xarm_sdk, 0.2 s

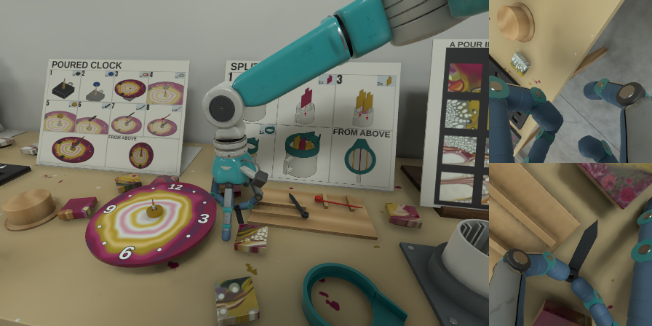R 488 -256 853, -7 -5 -100, 71 70 -8, 8, tips 0 -11 111, 86 0 117, 0 11 111, -90 0 113. L 481 203 1005, 50 -9 -86, -74 -57 -36, 32, tips 0 26 122, 19 0 91, 0 -20 123, -19 0 91. Base. Head -34 27. Camera 152 -50 1158, 74 -49 -45, -55 -83 0
right.set_servo_cartesian([488.0, -255.9, 852.5, -175.4, -0.7, 134.6])
right.set_gripper_position(53)
right.move_thumb(0.0, -10.6, 110.9)
right.move_index(86.2, 0.0, 116.6)
right.move_middle(0.0, 10.7, 111.1)
right.move_ring(-90.2, 0.0, 113.2)
left.set_servo_cartesian([480.7, 203.0, 1005.4, -157.2, -20.5, -60.5])
left.set_gripper_position(218)
left.move_thumb(0.0, 25.9, 122.2)
left.move_index(19.4, 0.0, 91.0)
left.move_middle(0.0, -19.9, 122.9)
left.move_ring(-19.4, 0.0, 91.0)
base.move(0.0, 0.0, 0.0)
head.move(-33.5, 27.0)

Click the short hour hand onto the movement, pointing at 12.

right.set_servo_cartesian([488.2, -256.1, 851.8, -175.4, -0.7, 134.6])
right.set_gripper_position(0)
right.move_thumb(0.0, -7.5, 108.8)
right.move_index(86.5, 0.0, 116.0)
right.move_middle(0.0, 4.4, 107.3)
right.move_ring(-84.2, 0.0, 117.2)
left.set_servo_cartesian([481.0, 203.0, 1005.3, -157.2, -20.5, -60.5])
left.set_gripper_position(215)
left.move_thumb(0.0, 24.9, 121.5)
left.move_index(19.9, 0.0, 91.4)
left.move_middle(0.0, -19.8, 122.4)
left.move_ring(-19.9, 0.0, 91.4)
head.move(-33.4, 27.0)
